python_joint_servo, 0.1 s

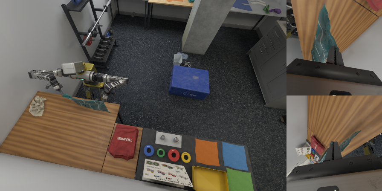R joints 120 54 -80 131 -76 76 -53, 354 -94 1164, 44 39 -81, -55 -60 -59, 3. L joints 109 94 -71 115 -64 90 -55, 354 355 1163, 44 -39 -81, 90 20 39, 3. Torso joints 402. Base. Camera 859 854 2361, -48 -6 -87, -17 98 2
right.servo_j([2.100, 0.936, -1.390, 2.280, -1.332, 1.318, -0.925])
right.gripper.move(0.003)
left.servo_j([1.909, 1.639, -1.234, 2.000, -1.113, 1.579, -0.954])
left.gripper.move(0.003)
torso.move(0.402)
base.move(0.000, 0.000, 0.000)

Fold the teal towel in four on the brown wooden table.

right.servo_j([2.082, 0.932, -1.378, 2.276, -1.327, 1.331, -1.076])
right.gripper.move(0.001)
left.servo_j([1.904, 1.637, -1.234, 2.004, -1.122, 1.588, -0.964])
left.gripper.move(0.000)
